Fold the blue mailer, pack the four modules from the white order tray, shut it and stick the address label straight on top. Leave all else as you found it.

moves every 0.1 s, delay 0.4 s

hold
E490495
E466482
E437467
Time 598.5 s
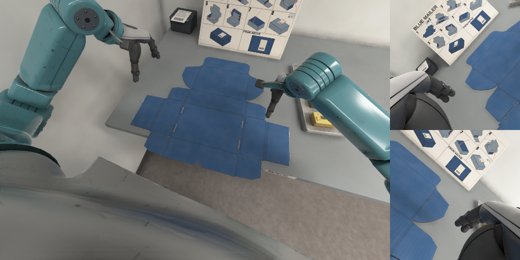C561 R563604335500600500541500591096t515488623i521606624m504606625e598570255 L461582353500600500459500409096t515512623i521394624m504394625e398576302 E524561

E418457
E419458
E443470
hold
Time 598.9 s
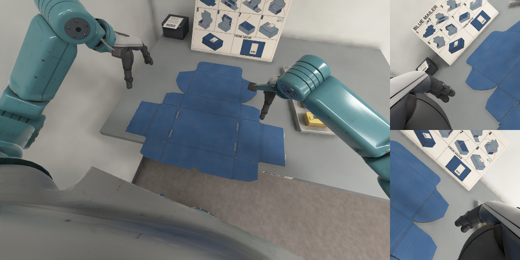C558 R555605339500600500534500594096t515488623i521606624m504606625e595571262 L452583349500600500466500406096t515512623i521394624m504394625e393576294 E519558

hold
hold
hold
hold
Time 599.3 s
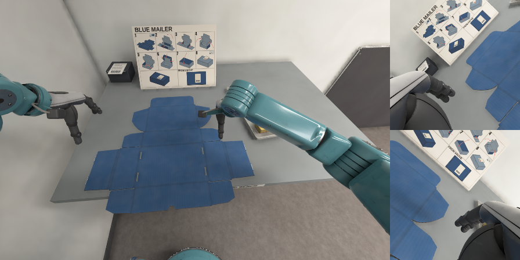C549 R518608349500600500502500600096t515488623i521606624m504606625e581574289 L417586326500600500498500400096t515512623i521394624m504394625e379580255 E501549

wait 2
R500496500e497502497 L500496500e499495499
R500489500e494501493 L500490499e498487498
R500482499e491496490 L500482499e497478496
R500476499501500500500e490490490 L500476499501500500500e498473497
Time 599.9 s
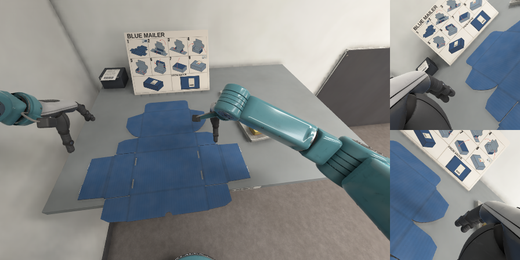C548 R517608349500600500501500600096t515488623i521606624m504606625e580574290 L416587325500600500499500400096t515512623i521394624m504394625e378580254 E500548

R500471500e489487491 L500471500e498471499
R500475500e490486492 L500474500e499473499
R500479500e492485492 L500478500e500476498
R500479500e492484493 L500480500e501477498
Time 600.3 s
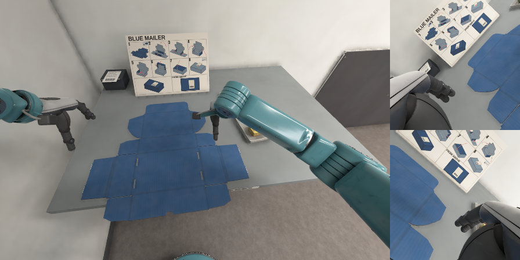C548 R517607351500600500501500600096t515488623i521606624m504606625e578579290 L416586327500600500499500400096t515512623i521394624m504394625e378579255 E500548

R500479500e492484493 L500479500e501477498
R500479500e492483493 L500479500e500477498
R501481501e493484493 L500481500e500477498
R500482500e492485493 L500481501e500478498
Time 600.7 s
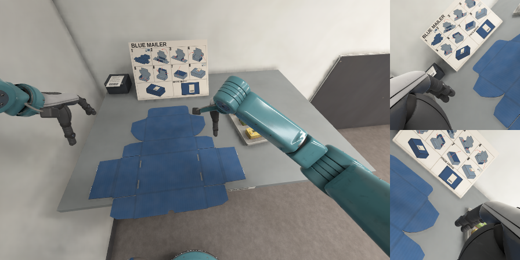C548 R517606354500600500501500600096t515488623i521606624m504606625e574582290 L416584330500600501499501400096t515512623i521394624m504394625e377577258 E500548

R500483500e490486492 L500482501e501478498
R500486500e490487491 L500486500499500500500e501479496
R500493500499500500500e490494492 L500493500e500486496
Re493500496
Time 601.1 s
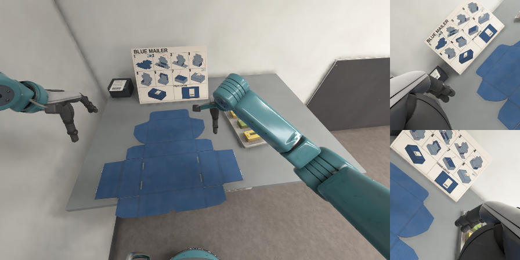C548 R517606357500600500501500600096t515488623i521606624m504606625e571584290 L416585333500600501499501400096t515512623i521394624m504394625e377576260 E500548

hold
hold
R500499500 L500499500
hold
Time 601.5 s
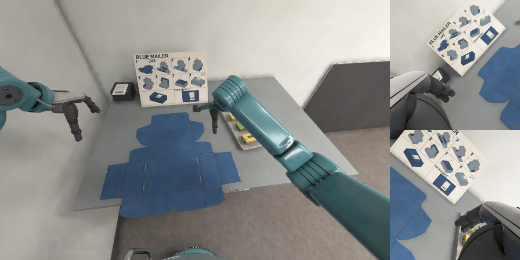C548 R517609359500600499501501600096t515488623i521606624m504606625e567586288 L416587335500600500499500400096t515512623i521394624m504394625e378576261 E500548

L503502505498499500500
L516509521493497501500
L528515535488496501500
L534519542486495502500
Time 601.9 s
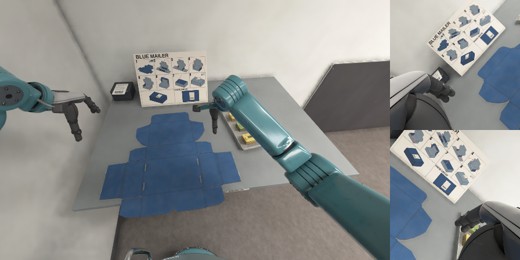C548 R517609359500600499501501600096t515488623i521606624m504606625e566587288 L416587335500600500499500400096t515512623i521394624m504394625e378575261 E500548

L533522540487496502500
L529528536489497502500
L519534527494498500500
L500539506503501498500
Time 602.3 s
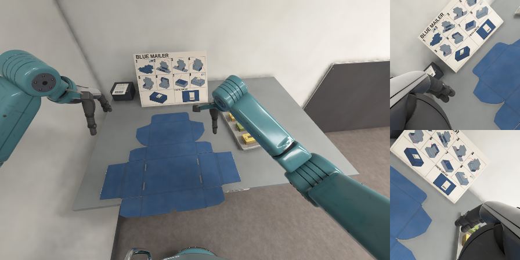C548 R517609359500600499501501600096t515488623i521606624m504606625e566587288 L424591344499599487503487401096t515512623i521394624m504394625e385576272 E500548

L484541489510505497500
L482541488511506498500
L489537496507504499500
L497523501
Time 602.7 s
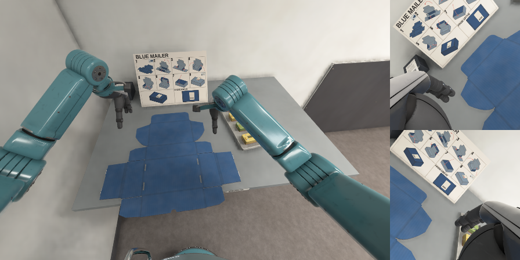C548 R517609359500600499501501600096t515488623i521606624m504606625e566587287 L434604356499597474507474404096t515512623i521394624m504394625e402576287 E500548

hold
hold
hold
hold
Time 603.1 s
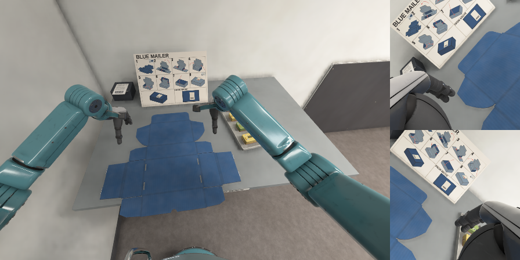C548 R517609359500600499501501600096t515488623i521606624m504606625e566587288 L428620354500599486500486401096t515512623i521394624m504394625e395585275 E500548

B499499503
B496497514
B490493530
B487490541
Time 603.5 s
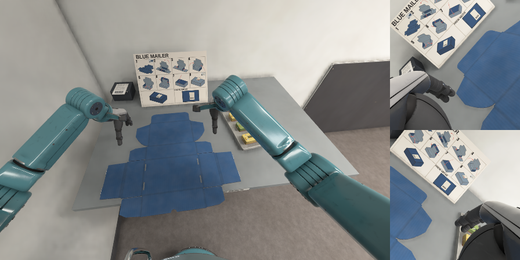C548 R517609359500600499501501600096t515488623i521606624m504606625e566587288 L428620354500599486500486401096t515512623i521394624m504394625e395585274 E500548

B488491538
B493495523
hold
L499501502500500500500
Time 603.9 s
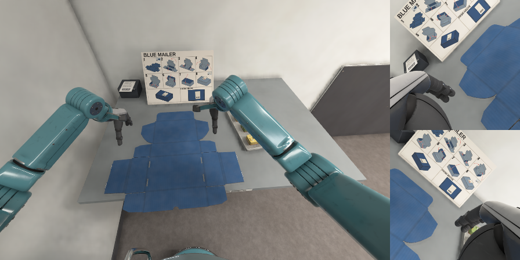C548 R517609359500600499501501600096t515488623i521606624m504606625e567587287 L428620354500599486500486401096t515512623i521394624m504394625e396585276 E500548

hold
hold
hold
hold
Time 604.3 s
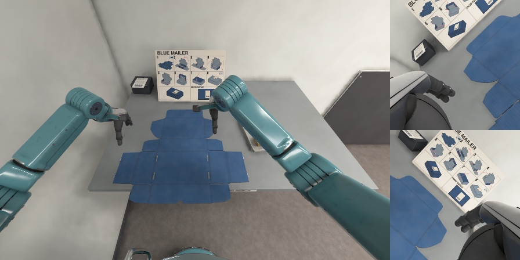C548 R517609359500600499501501600096t515488623i521606624m504606625e566587288 L428620354500599486500486401096t515512623i521394624m504394625e395585273 E500548

R509517499497500500500t500503501i500497501m500497500 Lt500497501i500503501m500503500
R518534498495500500500t500508501i500492501m500491500 Lt500492501i500508501m500509500
R522543497495500500500t500512501i500489501m500488500 Lt500488501i500511501m500512500
R522542496496499500500t500512500i500488500m500488500 L500503500t500488500i500512500m500512500
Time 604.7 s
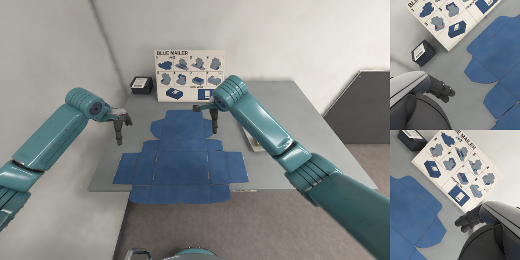C548 R517609359500600499501501600096t515488623i521606624m504606625e566587288 L428620354500599486500486401096t515512623i521394624m504394625e395585274 E500548

R522542495496499500500t500511500i500489500m500488500 L500521500t500489500i500511500m500512500
R522542495497499500500i500494500m500493500 L500541500i500506500m500507500
R522542496497500501500t500509500i500495500 L500551500t500491500i500505500
R522542496497500500500t500503500i500499500m500498500 L500552500t500497500i500501500m500502500
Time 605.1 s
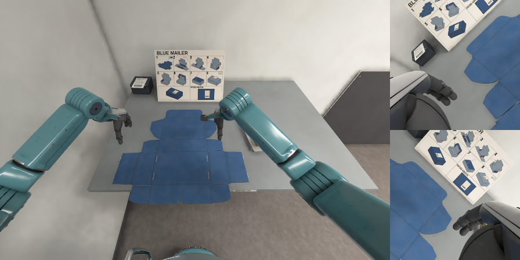C548 R524622358500600493501507600082t515498625i521595626m504596625e570590284 L428620354500599486500486401082t515502625i521405626m504404625e395585274 E500548

R521542495498500500500i500499500m500499500 L500552500i500501500m500501500
R520539495498500500500t500512499i500492499m500494499 L499549499t500488499i500508499m500506499
R513525497t500501500i500499500m500498500 L500531499t500499500i500501500m500502500
Rt500505500i500497500m500497500 Lt500495500i500503500m500503500
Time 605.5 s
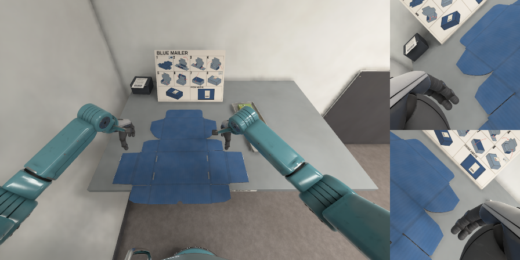C548 R534642355500599488500512599061t515510624i521586626m504587625e575596277 L428639354500599486500486401062t515490624i521414626m504413625e398591270 E500548

Rt500495500i500501500m500500501 Lt500505500i500499500m500500501
hold
R500500500i500501500 L499500500i500499500
R499504499 L501504499
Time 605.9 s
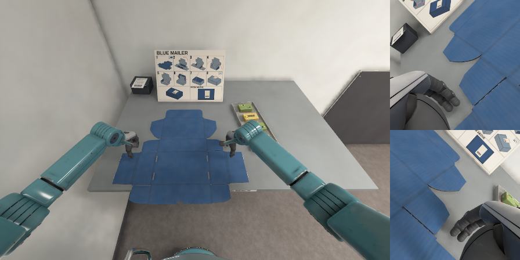C548 R539653354500599486500514599053t515514624i521582625m504583625e577598274 L428653354500599486500486401053t515486624i521418625m504417625e402594269 E500548

R497512497 L503512496
R494514494 L506515493
R493510491 L508510491
R497505489e505503494 L509504490
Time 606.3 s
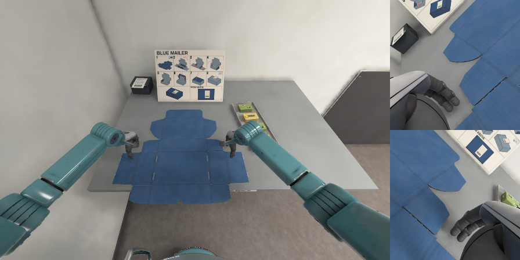C548 R540653354500599486500514599057t515511624i521582625m504583626e577598274 L428653354500599486500486401057t515489624i521418625m504417626e402594269 E500548

R503504487 L511504487
R512503481m500499500 L514504482
R520503473 L520504475
R525503468499501500500 L524504469498501500500
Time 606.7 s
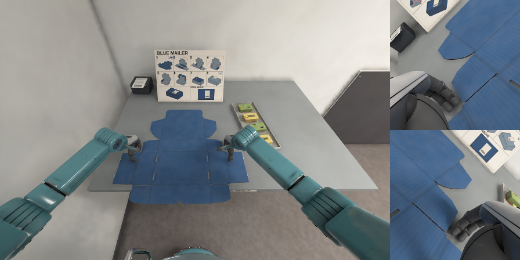C548 R537657351500599486500514599057t515511624i521583625m504583626e576599272 L430657351500599487500487401057t515489624i521417625m504417626e403596267 E500548

R526503467 L526504467
R523503471 L523504471i501502500m500501499
R517503477 L518504478498501500500
R511503486i500499500 L511504486
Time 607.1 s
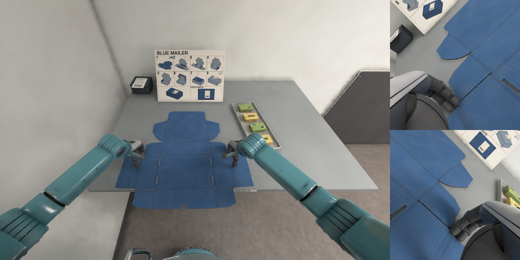C548 R544657341500599487500513599057t515511624i521583625m504583625e585601263 L438657342500599488500488401058t515489624i521416625m504417625e402600260 E500548

R506503493 L506504492m500499500
hold
Li501503501
Lm500500501
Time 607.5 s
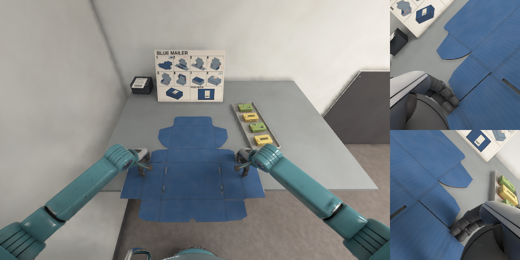C548 R550657333499599488500512599057t515511624i521583625m504583625e593601256 L444657334500599488500488401057t515489624i521416625m504418625e402602256 E500548

R501502499 L501502498t500503500i501501500m500497500
R503495501 L500496501t500508500i502494500m500492500
R504488503499500500500i500498500m499499500 L499487504498502500500t500514500i502486500m500487500e494493508
R506485499504496503500i500499500 L500472506500508499500t500513501i501483500m500484501
R507488490509491507500i500501500m500501500 L503462505501515499500t500515499i499484498m500485500
R508490482513489509500i500501500m501500500 L508460504501519499500i499492498
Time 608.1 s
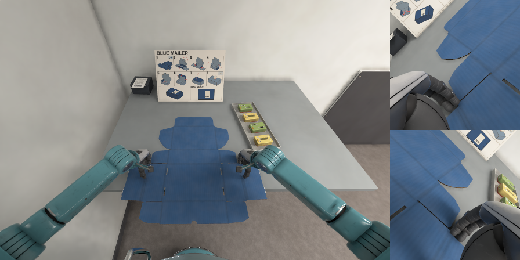C548 R551657332500599487500513599057t515511624i521583625m504583625e594601254 L445656333500599487499487401063t515493624i521415626m504414625e402602255 E500548

R506490478513489509500 L512462505501520499500i499497499
R504491475513488508500 L516468506502520499500
R501491471514488508500 L520474506502519499500
R498492465514489508500 L525482505501519499500
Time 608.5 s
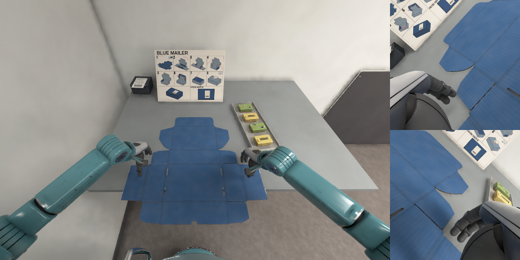C548 R554652330494600495492505600057t515511624i521583625m504583625e600599251 L446645335499599488485488402096t515509624i522395625m504396626e399598259 E500548

R495492460514489508500 L529488504501519498500
R490494456514489507500 L532498502501519498500
R486496453515490507500 L534506500502519498500
R482499450515491506500 L536515496502519498500
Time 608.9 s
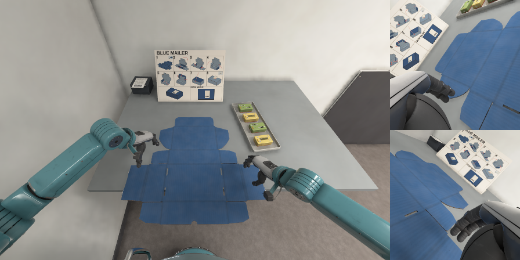C548 R554647317481597515474480595057t515511624i521583625m504583625e613590231 L454632337496600491455491411096t515512623i521394624m504394625e397593267 E500548

R478502449516491506500 L536523492502519499500
R474506451516491505500 L534530489502519499500
R470511454516491505500 L532536486502520498500
R466517462516491505500 L529540482502520498500
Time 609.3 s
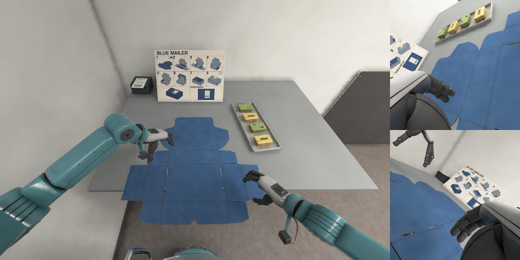C548 R549645301469591529465460585057t515511624i521583625m504583625e615587216 L467632338497600494434493425096t515512623i521394624m504394625e402593271 E500548

R463523471516490505500 L526541481502518498500
R462530485516490505500 L516533487502511499500
R464532498514490505500 L505524495
R475521509509493503500 L500519499
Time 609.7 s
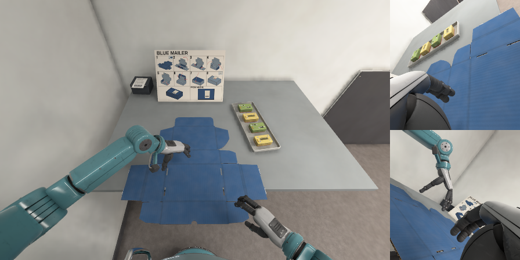C548 R535648281457577547458437565057t515511624i521583625m504583625e600590193 L482648332498600498414497450096t515512623i521394624m504394625e411597272 E500548

R488507516 L499517500
R496501519 L498517499
R497500519 Lm499496502
R498500513
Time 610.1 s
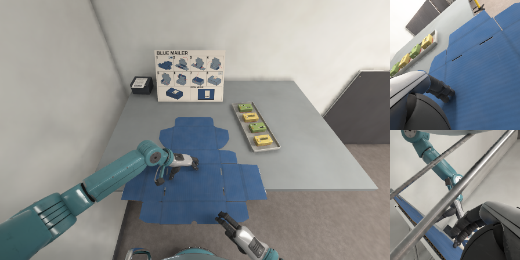C548 R521658278447565555455424547057t515511624i521583625m504583625e590599195 L487657329499600500409499459096t515512623i521394624m505395625e414600271 E500548

Lm498494502
Lm498493502
Lt500498501m498492502
Lm497491501
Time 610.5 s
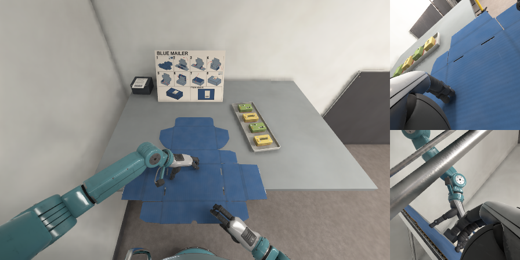C548 R519659285446564555455423545057t515511624i521583625m504583625e587603203 L487658330502600503409503459096t515514622i521394624m505398624e414600270 E500548

Lt500497501m497490501
R501501502 L497516498m497489501
R501501503 Lm497488500
hold
Lm497487499
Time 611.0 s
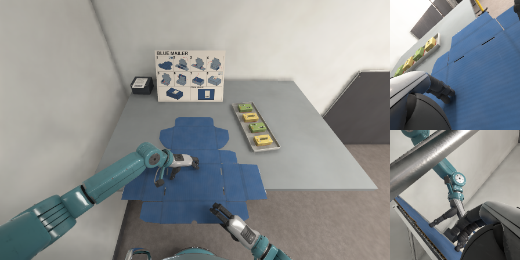C548 R519659286446564555454423545057t515511624i521583625m504583625e588604204 L487658330503600503409504459096t515513623i521394624m505398625e414600270 E500548

Lm496487499
Lm496486499
hold
R501493502 Lt500497501
R501480503499501500500 Lm499498500
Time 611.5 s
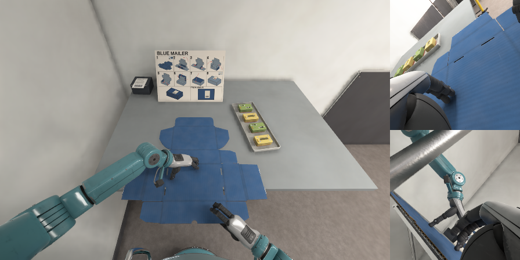C548 R519659286446564555454423545057t515511624i521583625m504583625e588604204 L487658330503600503409504459096t515512623i521394624m505397626e414600270 E500548

R501471506496502501500 Lm500501501
R501468511493504501500 Lm500502501
R501470518490506501500t499503500 Lm500504501
R501473524487508501500 Lt500496501m500506502
